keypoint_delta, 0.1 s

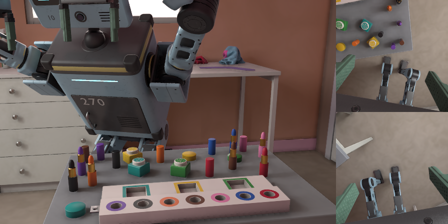R -477 44 913, 0 100 0, -97 0 25, 110. L -181 18 790, 0 100 0, -97 0 26, 110. Base. Camera 346, 0 25 97, 100 1 0

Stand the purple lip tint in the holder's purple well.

R501500500 L501500500 B500500519
